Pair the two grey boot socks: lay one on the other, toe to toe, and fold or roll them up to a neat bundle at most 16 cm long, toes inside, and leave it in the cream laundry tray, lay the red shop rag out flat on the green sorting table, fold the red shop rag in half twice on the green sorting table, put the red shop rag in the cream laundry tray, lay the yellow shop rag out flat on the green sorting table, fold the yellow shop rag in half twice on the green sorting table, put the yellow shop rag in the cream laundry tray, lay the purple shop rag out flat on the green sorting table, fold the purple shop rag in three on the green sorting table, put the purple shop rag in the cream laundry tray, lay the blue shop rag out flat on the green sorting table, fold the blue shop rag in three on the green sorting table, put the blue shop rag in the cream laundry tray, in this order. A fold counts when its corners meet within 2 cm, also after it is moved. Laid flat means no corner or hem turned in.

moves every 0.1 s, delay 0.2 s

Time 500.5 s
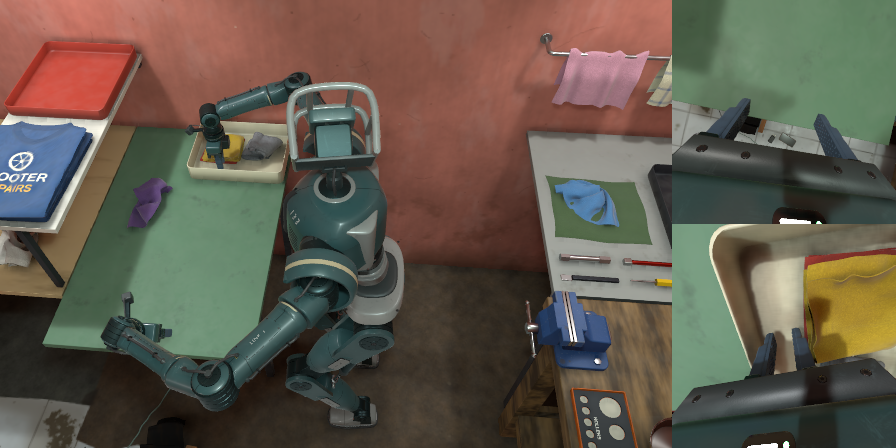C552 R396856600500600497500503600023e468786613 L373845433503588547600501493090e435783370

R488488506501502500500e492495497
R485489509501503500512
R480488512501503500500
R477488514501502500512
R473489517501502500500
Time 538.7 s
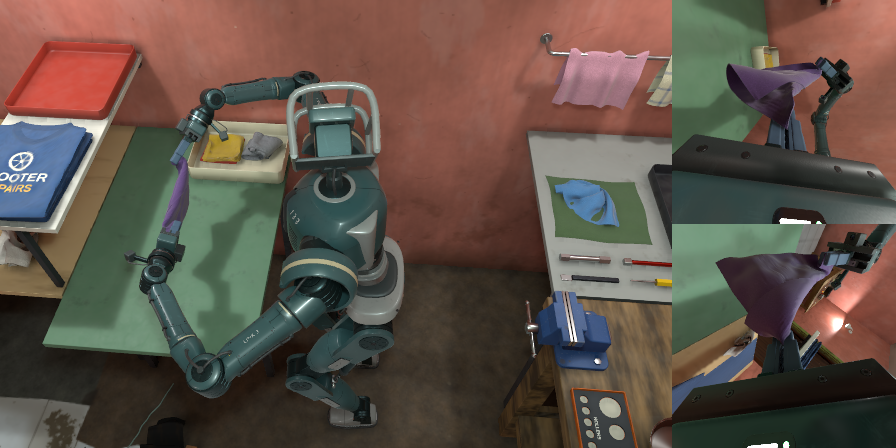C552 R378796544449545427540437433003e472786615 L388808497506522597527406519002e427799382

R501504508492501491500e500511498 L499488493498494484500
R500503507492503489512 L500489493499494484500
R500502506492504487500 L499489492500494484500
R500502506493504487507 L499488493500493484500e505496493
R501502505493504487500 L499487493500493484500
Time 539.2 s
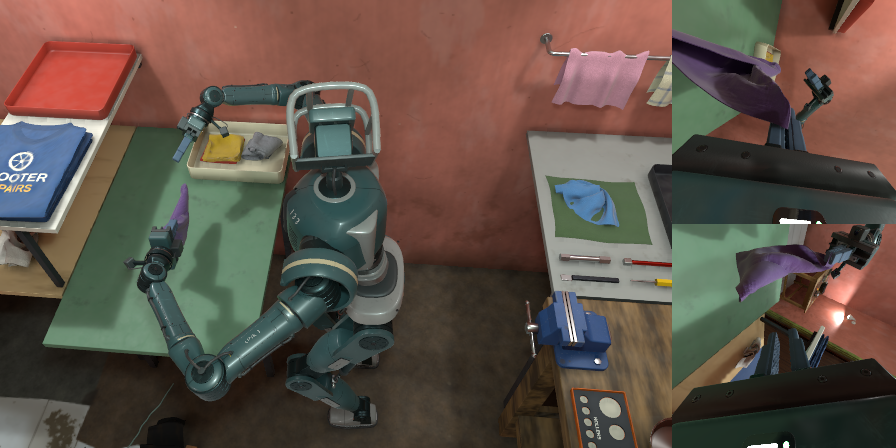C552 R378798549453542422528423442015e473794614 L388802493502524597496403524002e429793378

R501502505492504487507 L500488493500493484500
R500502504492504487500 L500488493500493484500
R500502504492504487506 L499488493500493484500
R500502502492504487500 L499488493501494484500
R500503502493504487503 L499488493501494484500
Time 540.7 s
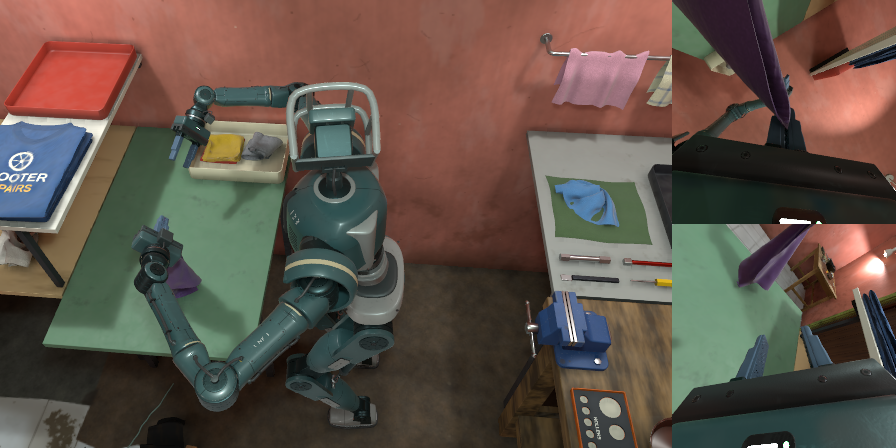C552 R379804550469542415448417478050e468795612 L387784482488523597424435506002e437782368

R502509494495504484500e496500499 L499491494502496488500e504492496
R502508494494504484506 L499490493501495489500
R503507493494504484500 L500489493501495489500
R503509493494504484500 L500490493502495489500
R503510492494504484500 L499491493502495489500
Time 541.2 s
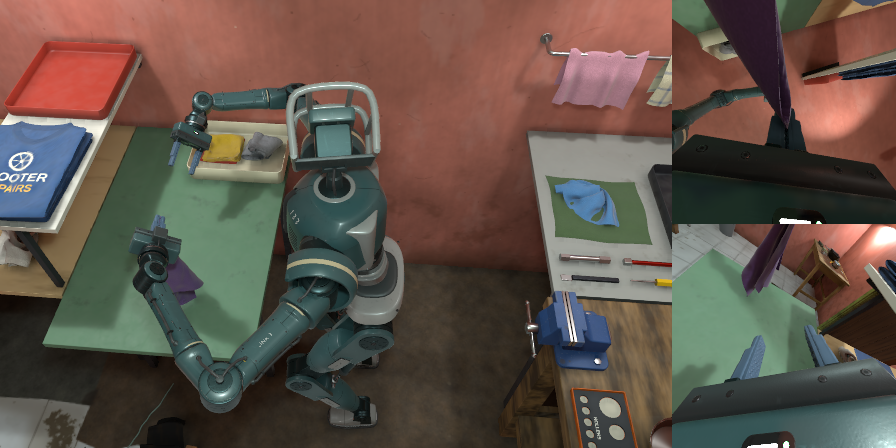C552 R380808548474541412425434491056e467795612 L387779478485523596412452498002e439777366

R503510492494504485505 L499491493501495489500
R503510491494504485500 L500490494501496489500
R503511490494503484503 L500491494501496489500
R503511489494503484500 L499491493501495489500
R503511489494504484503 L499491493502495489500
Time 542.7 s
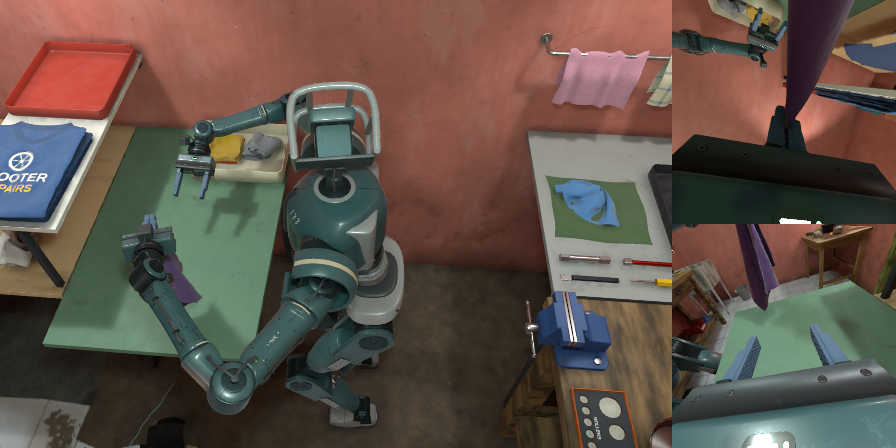C552 R385822534485531406401500516070e464801609 L386767470477526594403500476002e446769362

hold
hold
hold
hold
hold
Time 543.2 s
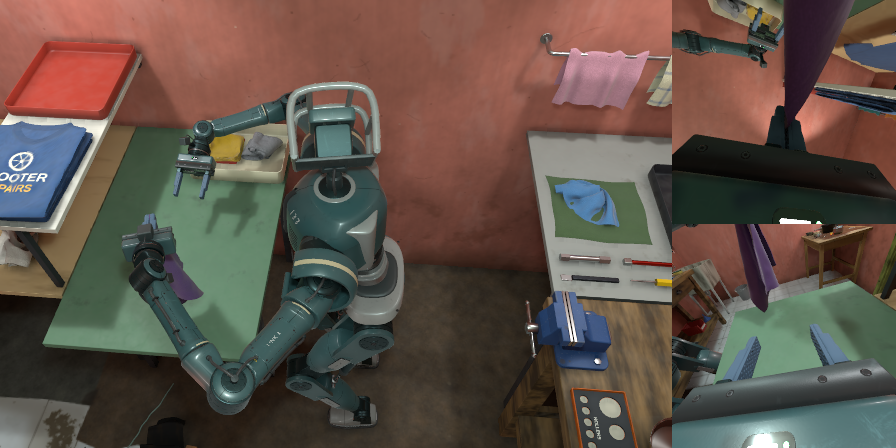C552 R385822534485531406401500516070e464801609 L386767470477526594403500476002e446769362

hold
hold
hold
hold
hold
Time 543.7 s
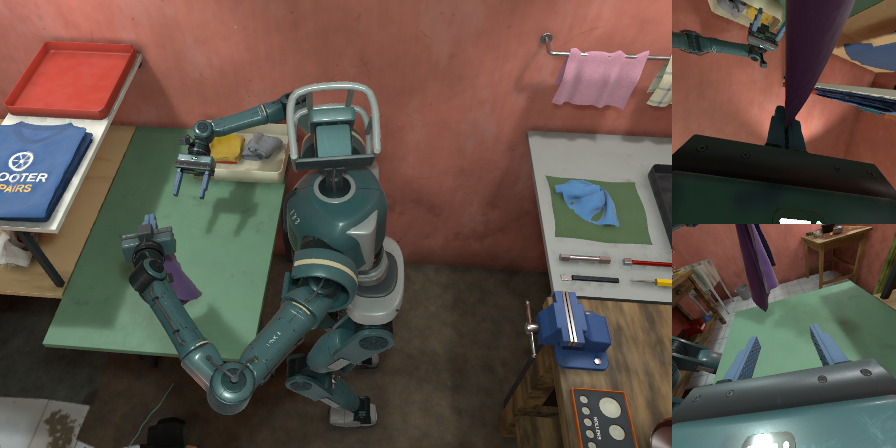C552 R385822534485531406401500516070e464801609 L386767470477526594403500476002e446769362

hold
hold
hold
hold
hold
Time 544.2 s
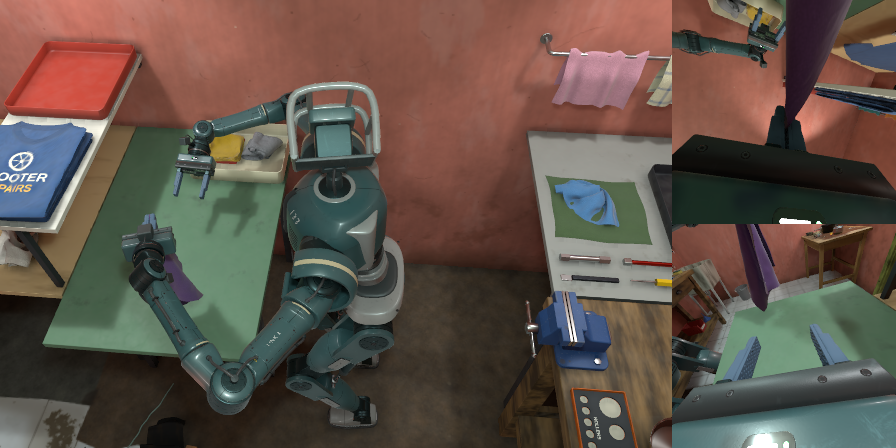C552 R385822534485531406401500516070e464801609 L386767470477526594403500476002e446769362

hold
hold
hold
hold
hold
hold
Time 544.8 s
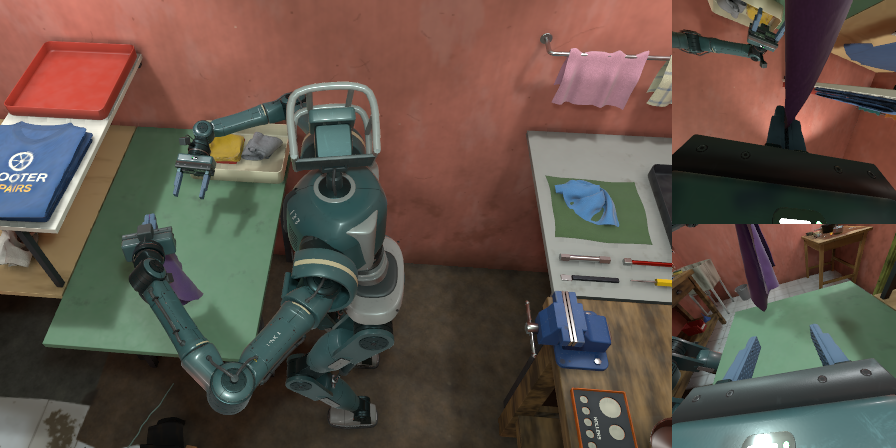C552 R385822534485531406401500516070e464801609 L386767470477526594403500476002e446769362

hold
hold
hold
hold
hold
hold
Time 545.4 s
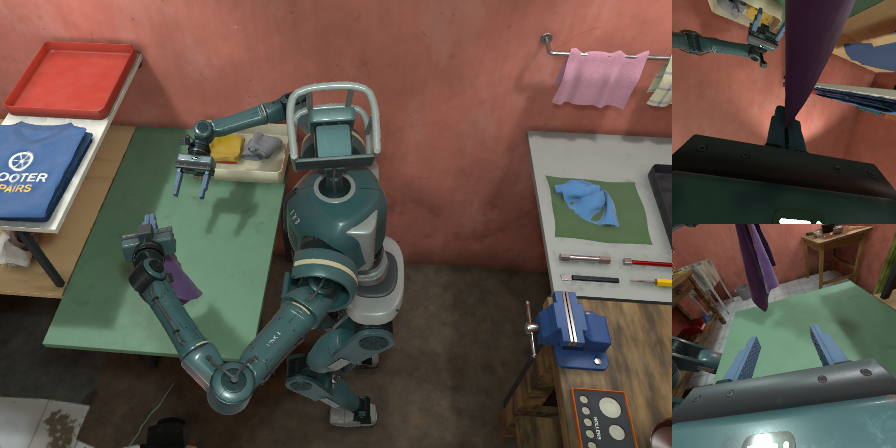C552 R385822534485531406401500516070e464801609 L386767470477526594403500476002e446769362

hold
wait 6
R501500498500501500497
R506500490499504500497
R511501481499508500497
R515501475499511501500
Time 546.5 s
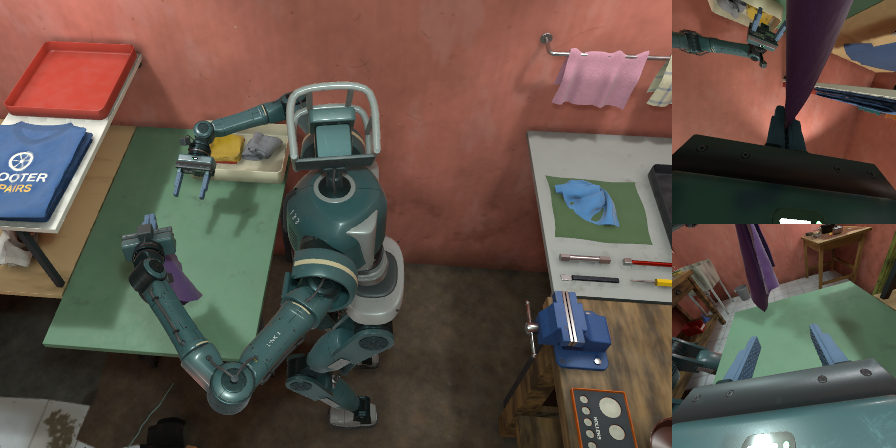C552 R385822533484531406401500517067e464801609 L386767470477526594403500476002e446769362

R515501475499511501500
R515501475498511500500
R514502476498511500496e508493504
R514502476499511500500
R513501477499510501500
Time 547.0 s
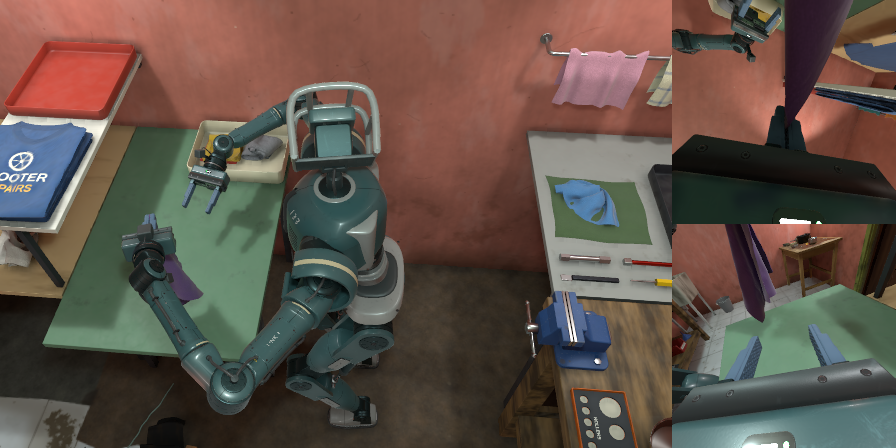C552 R393823520466528410407500536063e472800612 L386767470477526594403500476002e446769362

R510500483499508500500
R506500489499505500500
R504500493500503500500
R504501493500502500497
R504500493500503500500
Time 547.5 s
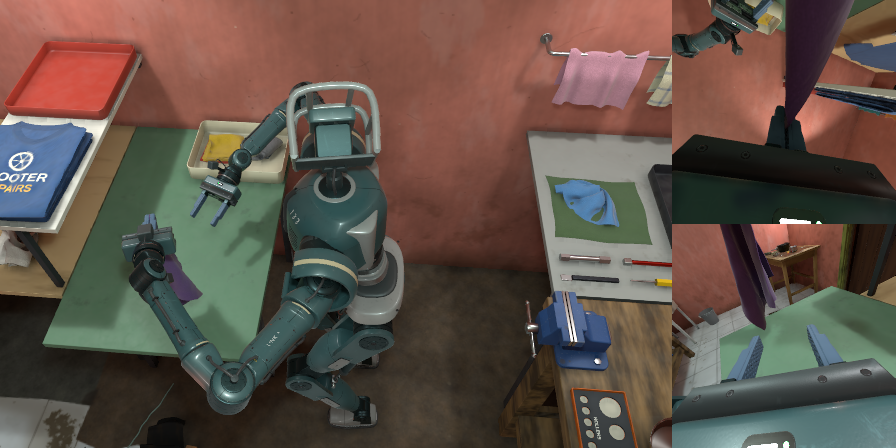C552 R398824511453526416413500549063e472796613 L386767470477526594403500476002e446768362

R505500490499502500500
R504500493500502500500
R502502498501502500500e486471497
R500501501501502500500e493481499
Re498496499
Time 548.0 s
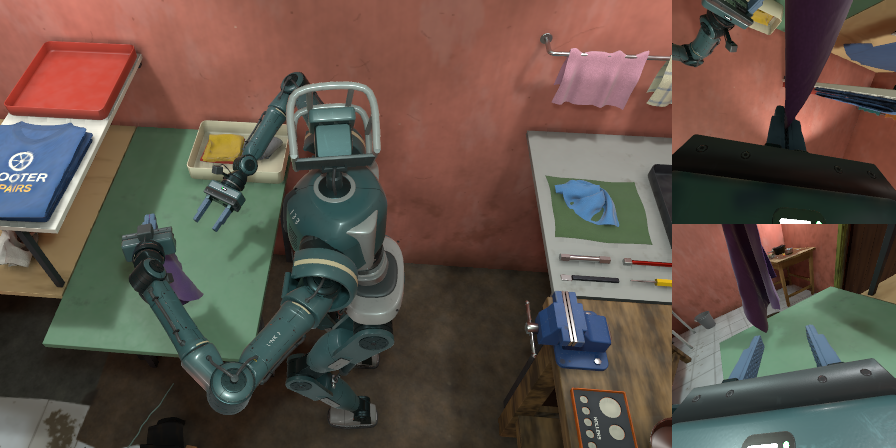C552 R400823507449526418415500553060e466786613 L386767470477526594403500476002e446768362

hold
hold
hold
R498499494499496500497
R495499493499495501500
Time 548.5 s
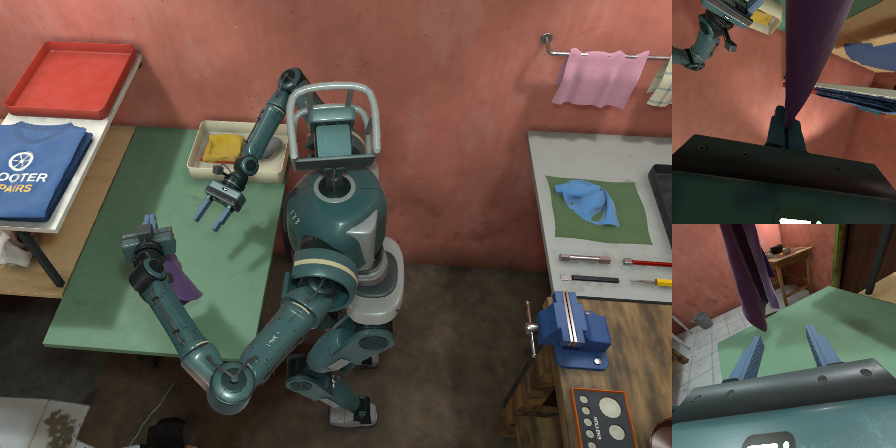C552 R400824508448526418415500553060e464782612 L386767470477526594403500476002e446769362

R492501495500496500500
R492499495500495500500e505538495
R492499494499494500500e502535493
R492499494499494501497e498527492
R488497488499490501500
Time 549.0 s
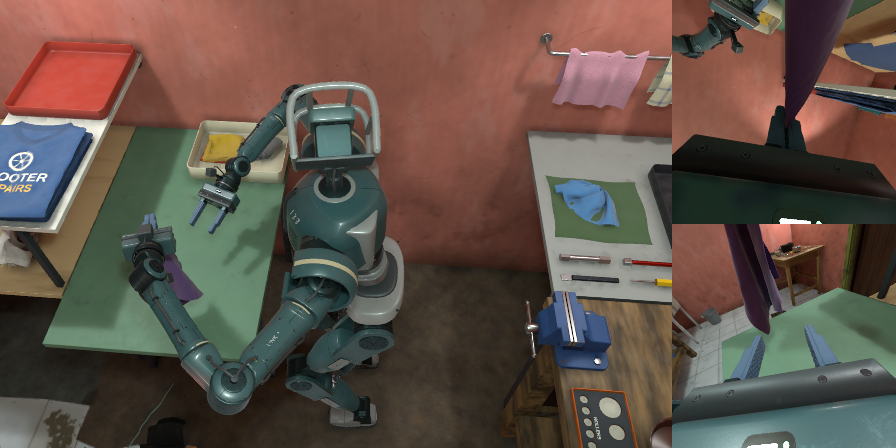C552 R397824504456526414411500546057e466796611 L386767470477526594403500476002e446768362

R484498483499486501496
R483498481498484501500
R485498481498484501497
R488499481498484501500
R490499482498484501500
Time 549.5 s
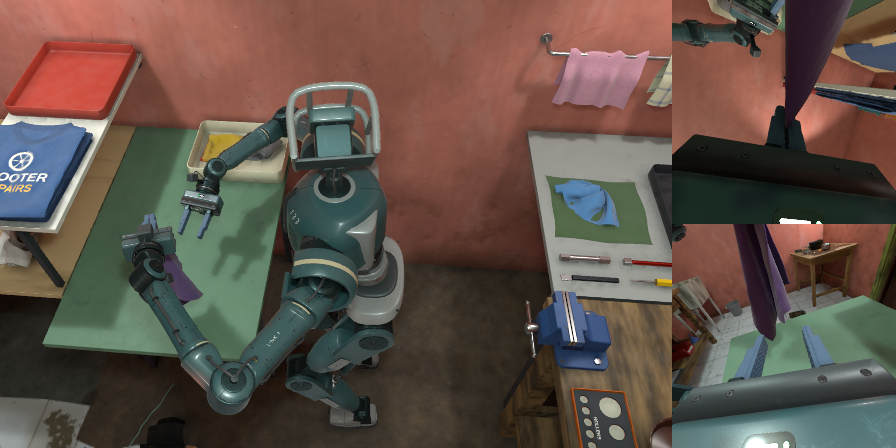C552 R390823497476523406403500525047e458810602 L386767470477526594403500476002e446769362

R494500482499487500500
R497501481500492500496
R499502480500496500500e487500486
R499503479e490500489
R499504480
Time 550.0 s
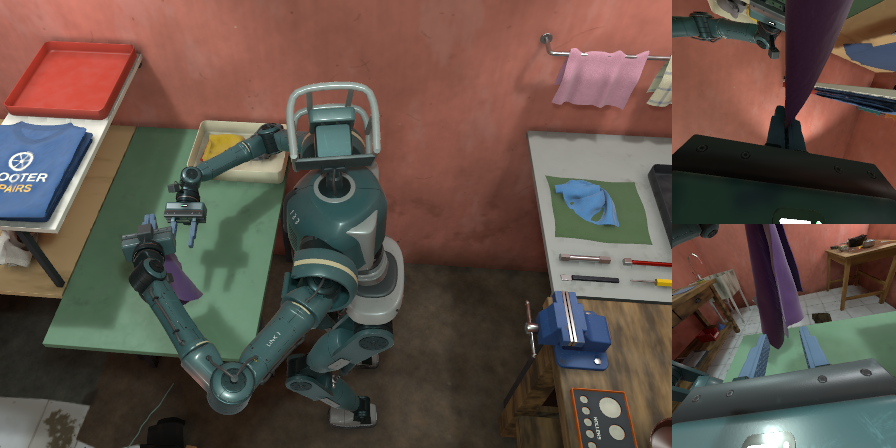C552 R387823487498521402400500502043e446816588 L386767470477526594403500476002e446769362

R500505480500501500497
R500504483
R500504486500500500496
R500503491
R500502496
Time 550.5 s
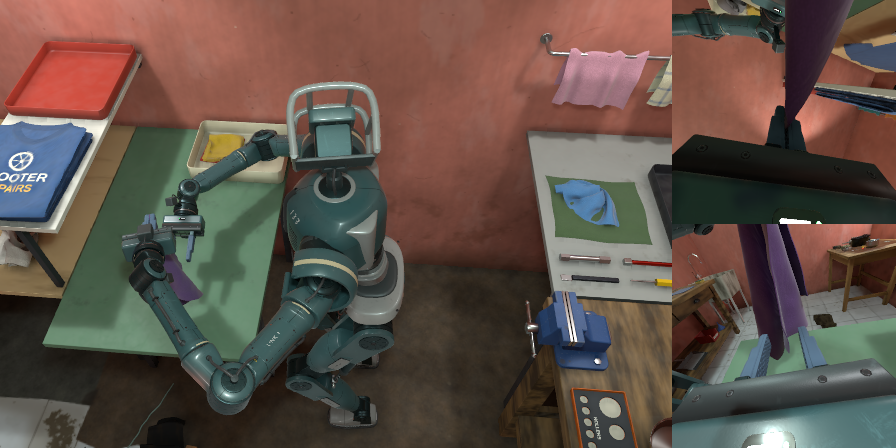C552 R387825477498521402400500502036e442818582 L386767470477526594403500476002e446769362

hold
hold
R500500500500500500493
hold
R500500500500500500492
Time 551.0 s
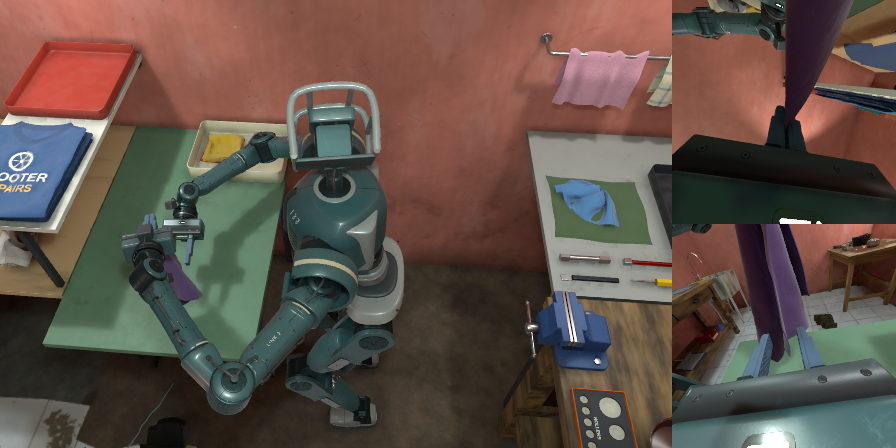C552 R387826475498521402400500502031e441818581 L386767470477526594403500476002e446769362

hold
R500500500500500500493
hold
R500500500500500500495
hold
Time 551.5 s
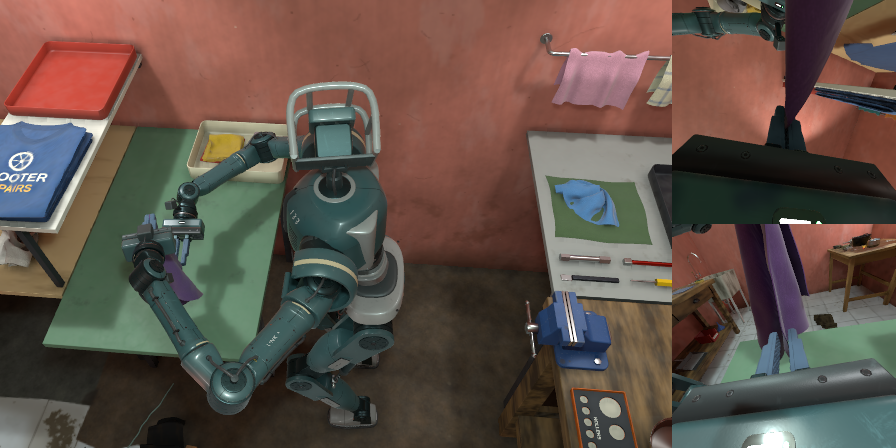C552 R387826475498521402400500502013e441818581 L386767470477526594403500476002e446769362

R500500500500500500494
hold
hold
hold
hold
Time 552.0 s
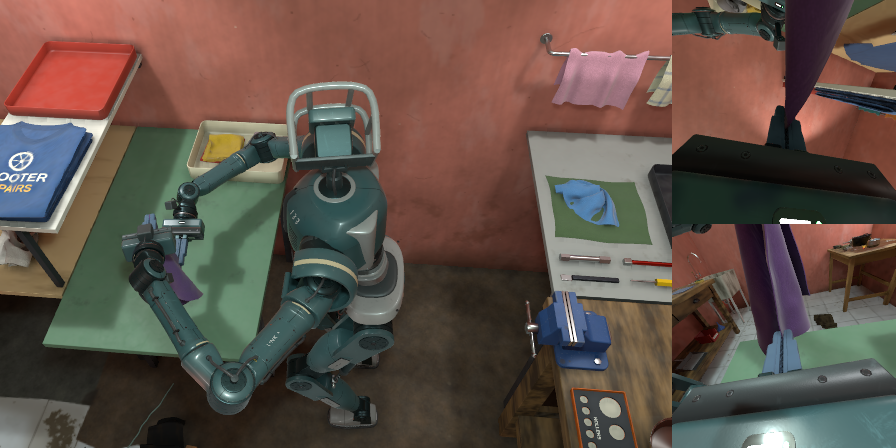C552 R387826475498521402400500502002e441818581 L386767470477526594403500476002e446769362

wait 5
R499497513507500500500 L498503498500501502500
R498494525513501499500 L495507496500503504500
R496491531516501499500e497465521 L493508495500505505500
R496491529516500499500e496464517 L493509495501505505500
R495489529516500500500 L492509495501504505500
R494489528516500500500 L492510496500504505500
R493488527516501499500 L491510498500504505500e491514505
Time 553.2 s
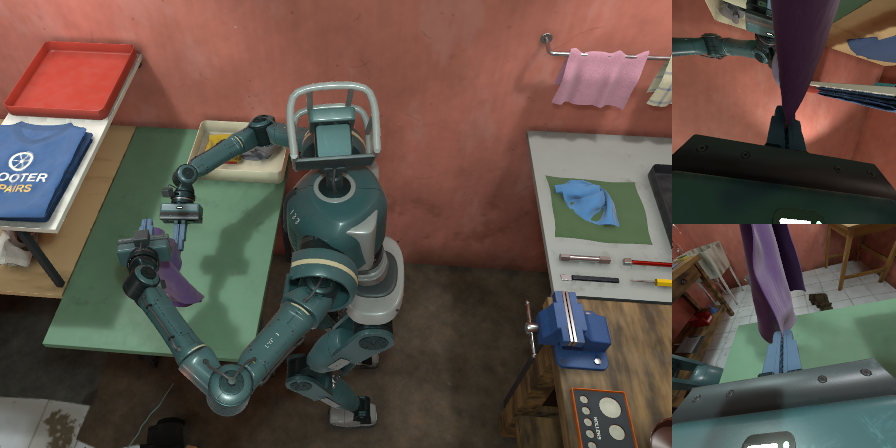C552 R385822486497540408400500503002e440805588 L383770468481524595402493482002e445772362

R492488527517501499500 L490510499500504505500e492514505
R492487526516501499500 L490511499500505505500e491514506
R492486525516500499500e497487499 L490510500500505506500e490516507
R491483524516501499500e494473496 L490511501500505507500e491517507
R490484523516501499500e493466495 L489513501500504508500e490517509
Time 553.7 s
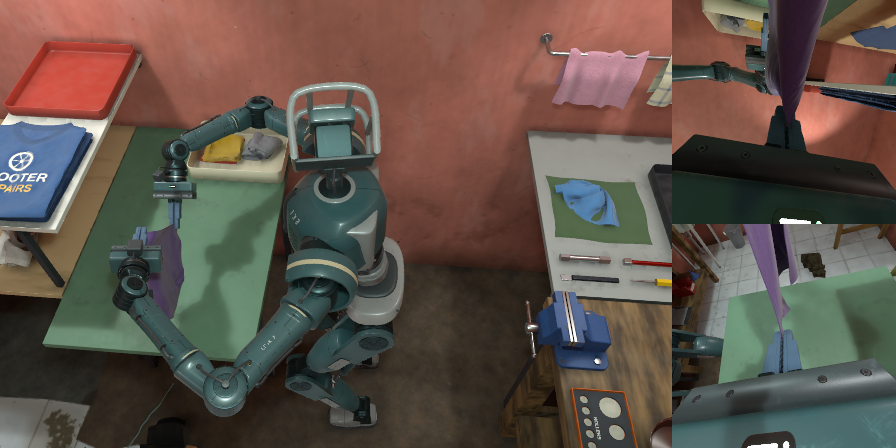C552 R381816500497565424400500504002e438790592 L379776467486522597402484490002e441779365

R489481523516501499500 L488513501500504508500e490518510
R488481523516501499500 L487513501499505507500e490516511
R486479522516501499500 L487513501499505507500e490511511
R486479521516501499500 L487513501500505508500e490512512
R486477520516501499500 L486515501500505508500e490517514
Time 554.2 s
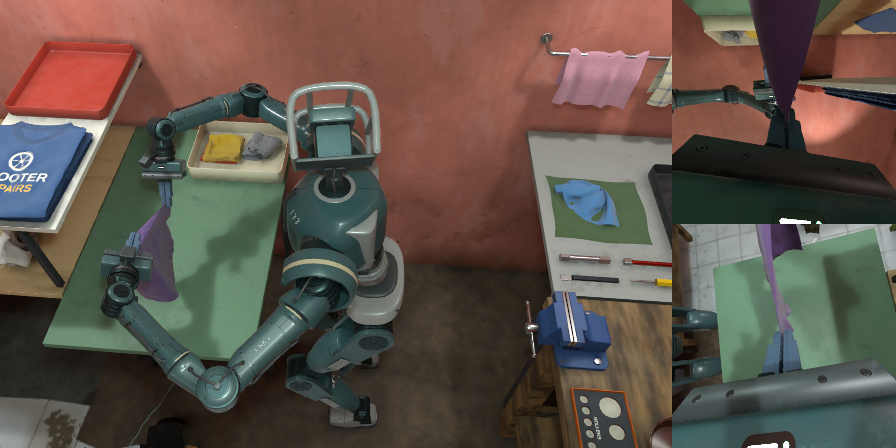C552 R376806513497584446400500506002e434776588 L372782467492521597404471499002e436788370

R486478519516501499500 L486514500500504507500
R491486513510501500500 L490509499500502504500
hold
hold
hold
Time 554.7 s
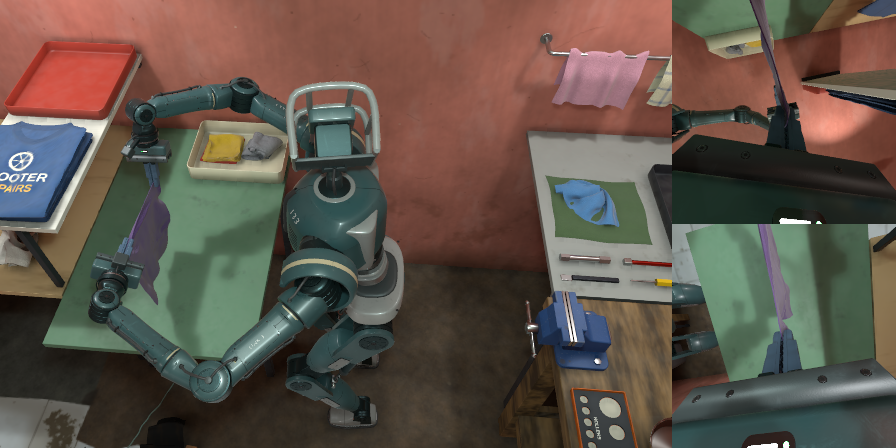C552 R369795522498595468400500507002e430764579 L366789468498520598409459506002e430794376

hold
hold
hold
hold
hold
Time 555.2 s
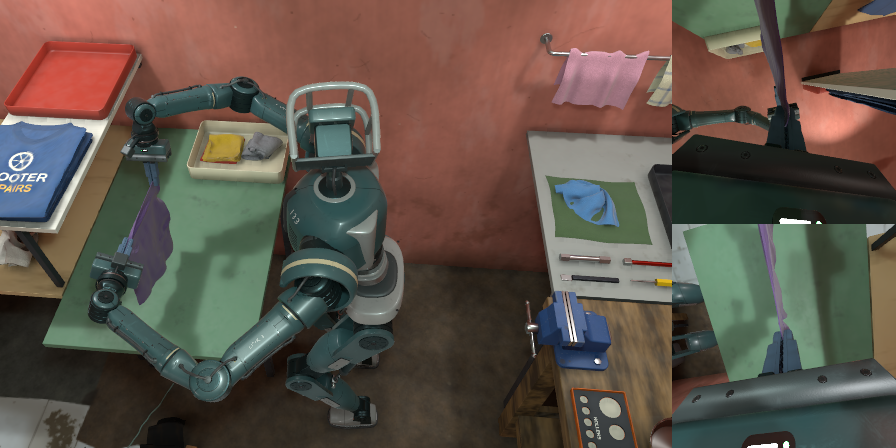C552 R369795522497595469400499507002e430764579 L366789469498520598409459506002e430794376

hold
hold
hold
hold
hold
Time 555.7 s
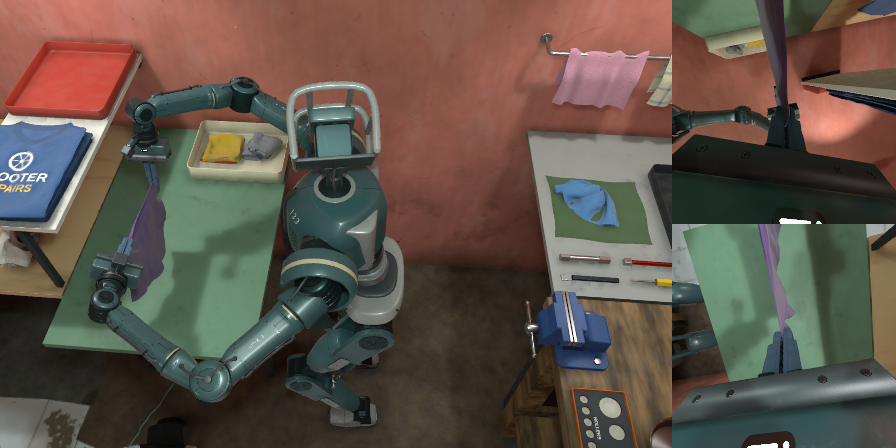C552 R369795522497595469400499507002e430764579 L366789469498520598409459506002e430794376

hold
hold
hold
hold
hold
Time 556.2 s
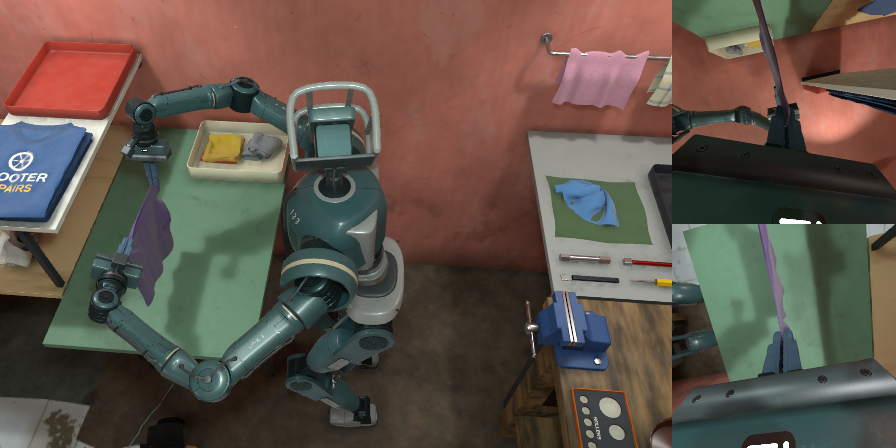C552 R369795522497595469400499507002e430764579 L366789469498520598409459506002e430794376

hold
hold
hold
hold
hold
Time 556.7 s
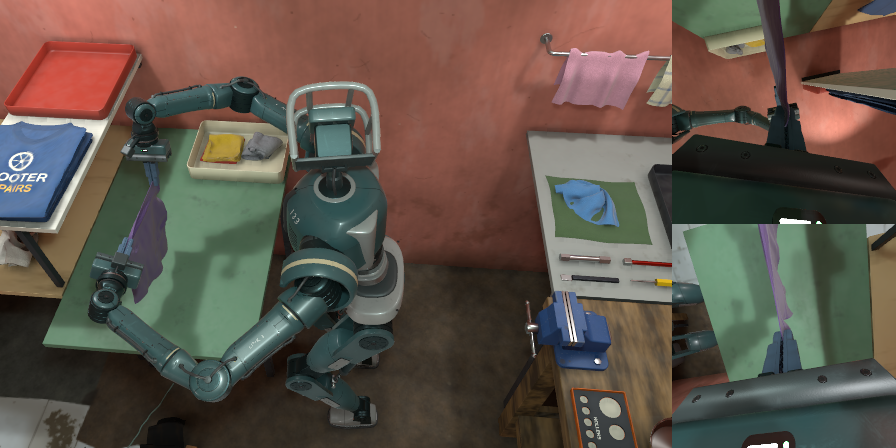C552 R369795522497595469400499507002e430764579 L366789469498520598409459506002e430794376

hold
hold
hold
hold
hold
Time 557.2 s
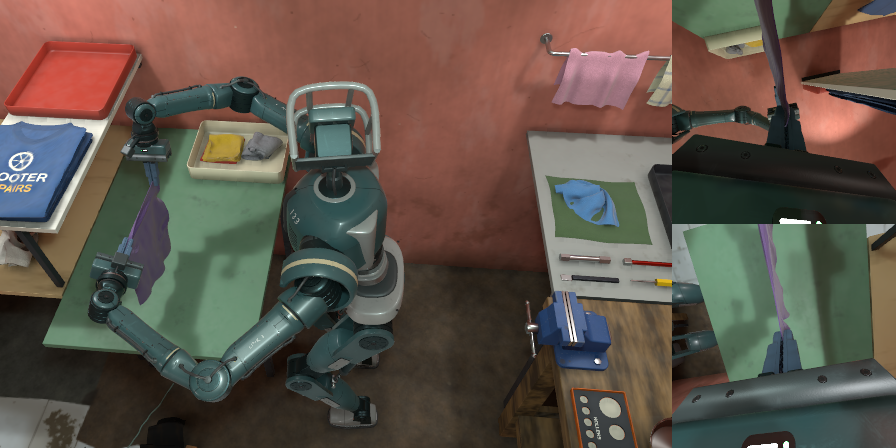C552 R369795522497595469400499507002e430764579 L366789469498520598409459506002e430794376

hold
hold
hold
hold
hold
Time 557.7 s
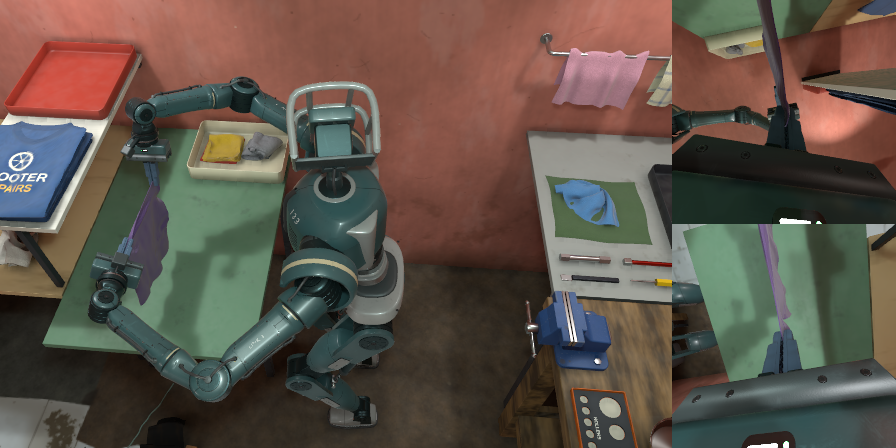C552 R369795522497595469400499507002e430764579 L366789469498520598409459506002e430794376

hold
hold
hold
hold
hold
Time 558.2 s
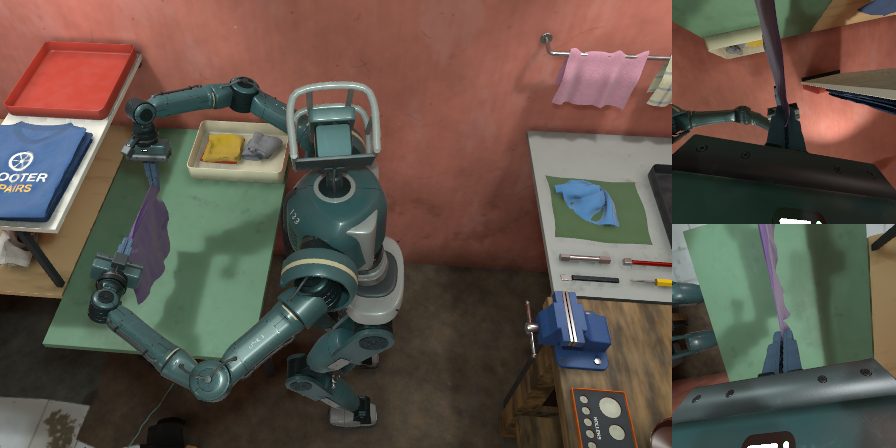C552 R369795522497595469400499507002e430764579 L366789469498520598409459506002e430794376

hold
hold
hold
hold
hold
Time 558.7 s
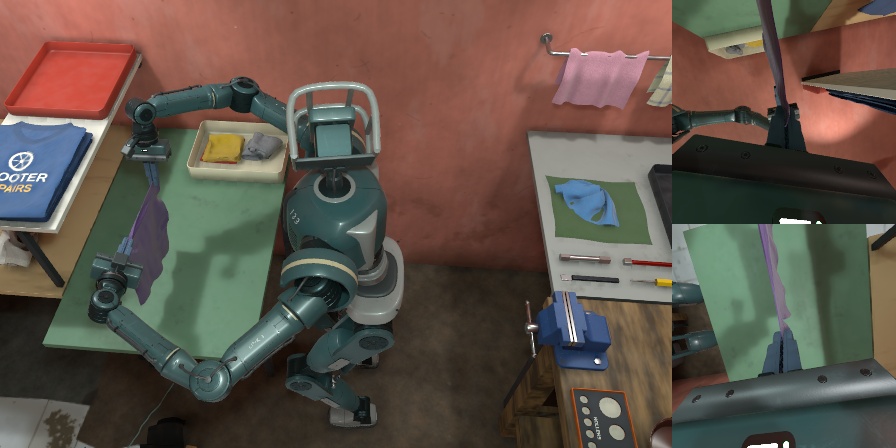C552 R369795522497595469400499507002e430764579 L366789469498520598409459506002e430794376

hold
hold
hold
R490502502 L489499498
R480502501 L480500499
R476502500 L476500501
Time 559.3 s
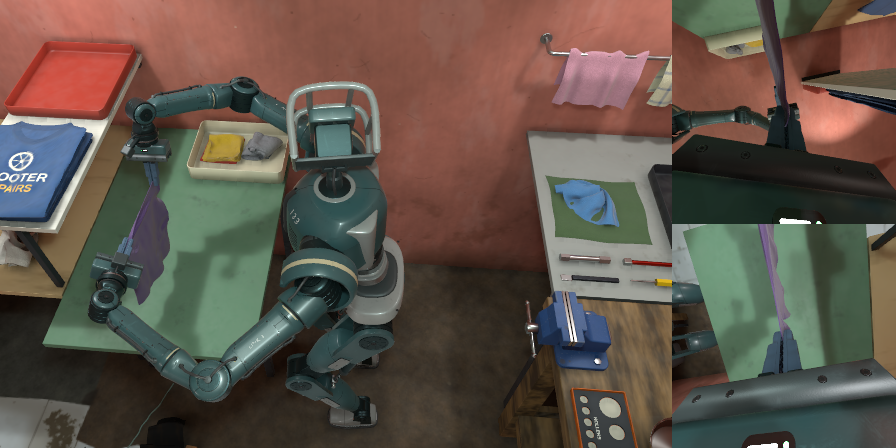C552 R369795522497595469400499507002e430764579 L366789469498520598409459506002e430794376

R478501500501500500500 L478500501
R481501500 L481500501
R483501500 L483500501
R485502500 L486500501
R488502500 L490501501
